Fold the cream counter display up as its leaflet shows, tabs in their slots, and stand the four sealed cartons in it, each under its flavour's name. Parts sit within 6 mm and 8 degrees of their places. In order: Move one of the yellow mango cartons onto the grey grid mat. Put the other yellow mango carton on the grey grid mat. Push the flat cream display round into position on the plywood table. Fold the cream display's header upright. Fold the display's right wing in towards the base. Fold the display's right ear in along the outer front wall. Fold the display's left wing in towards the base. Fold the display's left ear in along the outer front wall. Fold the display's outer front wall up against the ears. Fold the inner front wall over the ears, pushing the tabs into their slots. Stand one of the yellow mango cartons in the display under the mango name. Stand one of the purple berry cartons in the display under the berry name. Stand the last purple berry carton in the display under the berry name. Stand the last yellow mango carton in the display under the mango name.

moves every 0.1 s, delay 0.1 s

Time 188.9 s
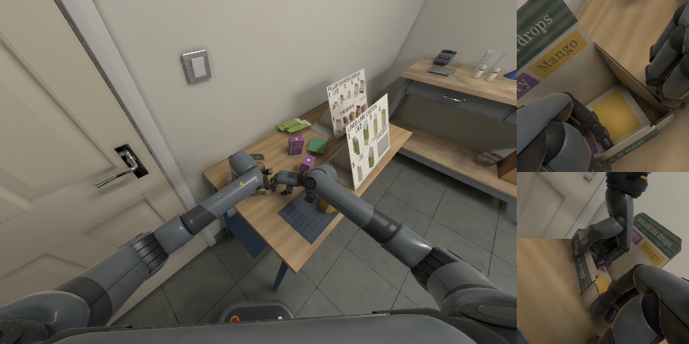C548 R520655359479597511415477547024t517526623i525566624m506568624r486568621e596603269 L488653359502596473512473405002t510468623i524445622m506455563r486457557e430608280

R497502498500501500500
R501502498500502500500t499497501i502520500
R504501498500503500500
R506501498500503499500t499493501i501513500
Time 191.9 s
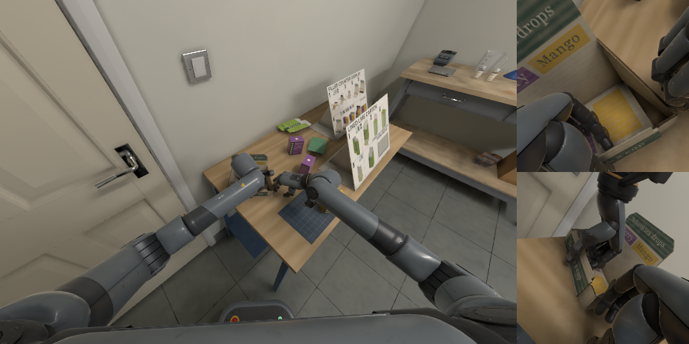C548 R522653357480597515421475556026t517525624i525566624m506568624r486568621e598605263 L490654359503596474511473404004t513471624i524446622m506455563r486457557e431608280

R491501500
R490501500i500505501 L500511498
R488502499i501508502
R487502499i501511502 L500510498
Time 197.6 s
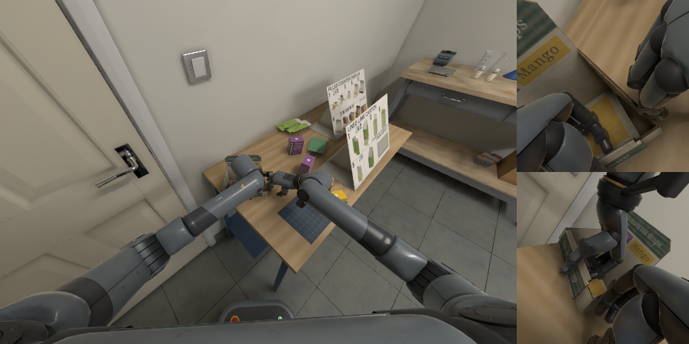C548 R515653358479596516422474557025t517526624i525566624m506568624r486568621e593608264 L489656360503596474511474404007t514476624i524450618m506455564r486458557e431609280

R502502508 L503514498
R501503511
R500503509i500503500
Ri500501500
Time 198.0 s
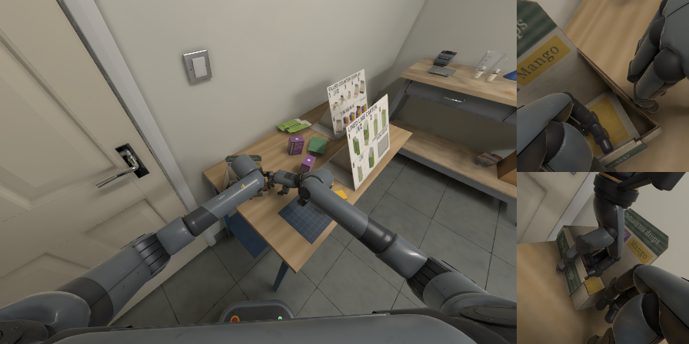C548 R517653360479596516422474557029t517526624i526575625m506568624r486568621e594607266 L490656360503596474511474404007t514476624i524450618m506455564r486458557e431609280

Ri500498500
Ri500497500
Ri500496500
R500502502i500495500
R497502502i500495500
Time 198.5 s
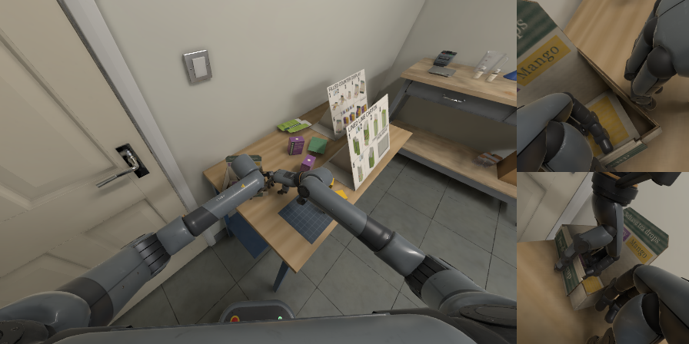C548 R516653361479597516422474557028t517525624i526573625m506568624r486568621e593607266 L490656360503596474511474404007t514476624i524451618m506455564r486458557e432609280

R495502503
R495502503i500498499
R495501502
R495500501
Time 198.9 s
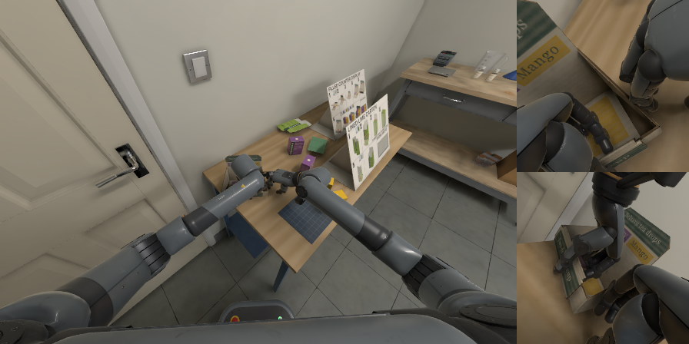C548 R515653361479596516422474557025t517525624i525566625m506568624r486568621e592607267 L490656360503596474511474404007t514476624i524451618m506455564r486458557e431609280

R494499501i500504501
R494497501i501506501
R492497501i501508501 L502514497
R491497500i501509501
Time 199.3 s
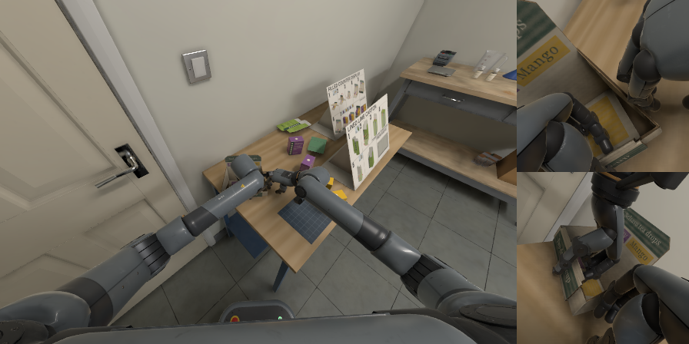C548 R514653361480597516423474558023t517525624i525563624m506568624r486568621e592608267 L489656360503596474511474404007t514477624i524451618m506455564r486458557e431609280

R489497500i501511502
R487497500i501513502
R486498500i501515503
R484499499i502517503
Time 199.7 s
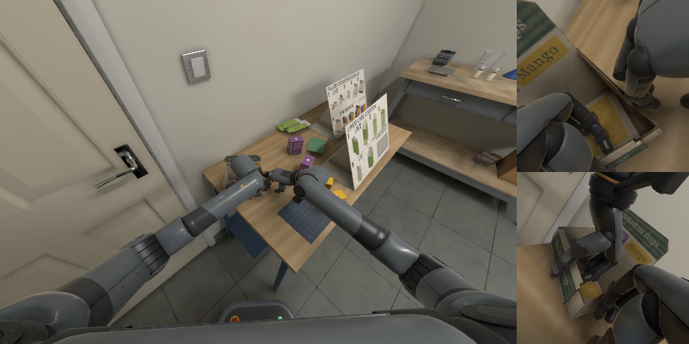C548 R513652361480597516423474558022t517526624i525560623m506568624r486568621e590608267 L489656360503596474511474404007t514477624i524451618m506455564r486458557e430609280

R500502502500500500500i502519503 B500500500
R501502501i502521503
Ri502518501
Ri501512500 L503514498
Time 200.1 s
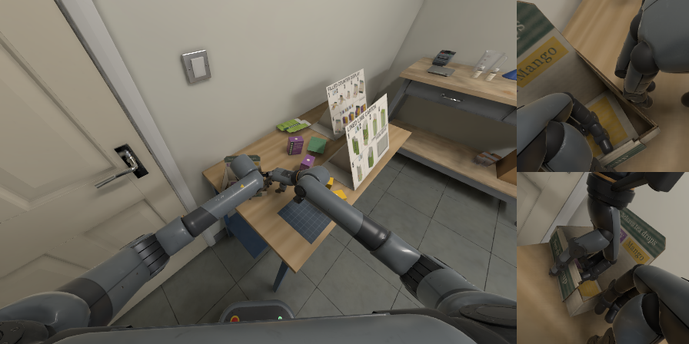C548 R514652361479596516423474559026t517526624i526569625m506568624r486568621e591608267 L489656360503596474511474404007t513477624i524451618m506455564r486458557e431609280

hold
Ri501510500
R498499502499497500500t500499500m500501500r500501500
R504496501499494500500
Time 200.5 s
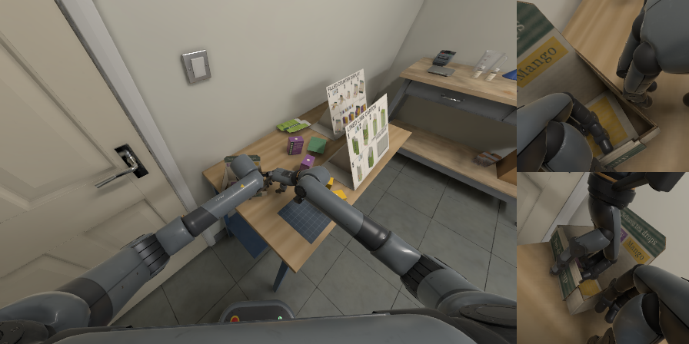C548 R514652361480597516423474559027t517526624i526571625m506568624r486568621e591608267 L489656360503596474511474404007t513477624i524451618m506455564r486458557e431609280

R509488498501489501500t500496500i501511500m500503500r500503500
R512477495502484504500t500497500m500503500r500503500
R509476494502480506500t500495500i500503500m500505500r500505500
R502482496502478507500i499495500 L503514498
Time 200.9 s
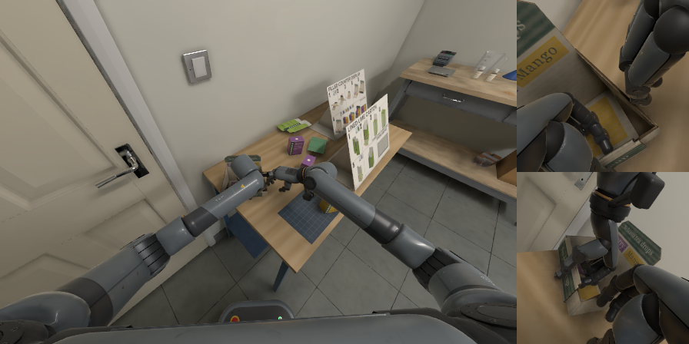C548 R518647360475596514416471546037t517523624i527582625m506571624r485571621e598601269 L490656360504596474511474404007t513477624i524451618m506455564r486458557e431609280

R494490498501477506500t500494500i500495500m500505500r500505500
R487497500500477506500m500504500
R481504501500481505500r500503500
R477511501500489503500
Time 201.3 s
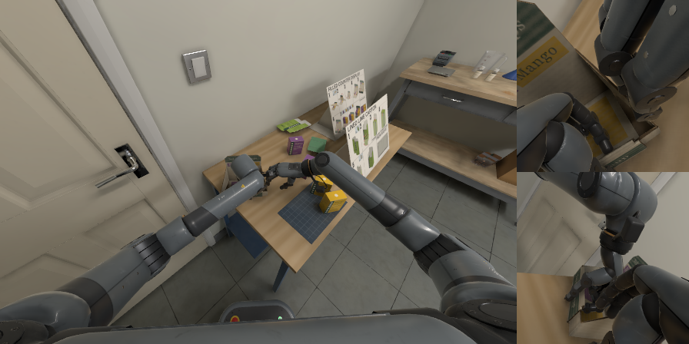C548 R515641357463593507409462515043t516517624i526578625m506576624r485576621e597598276 L490656360503596474511474404007t513477624i524451618m506455564r486458557e431609280

R481514501500495501500
R491513502
R498508503
L502514498
